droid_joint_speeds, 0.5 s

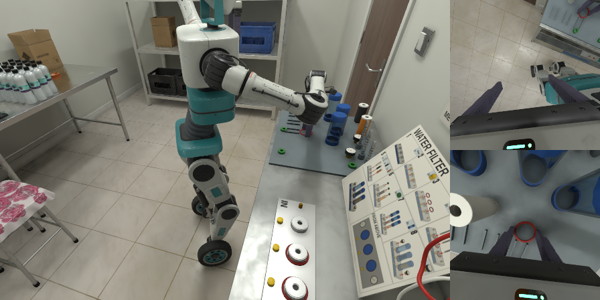R joints 68 25 -78 88 -110 91 77, 482 -103 22, 0 0 -100, -28 -96 0, 59. L joints 22 126 21 127 -35 99 -138, 224 298 377, 0 0 -100, 0 -100 0, 128. Torso joints 385. Base. Camera -80 -976 633, 15 79 -59, 98 -20 -3

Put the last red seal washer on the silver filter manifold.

[0.06, 0.08, 0.05, 0.12, 0.07, 0.09, 0.03, 0.61, 0.00, 0.00, 0.00, 0.00, 0.00, 0.00, 0.00, 0.00, 0.000, 0.000, 0.000, 0.000]
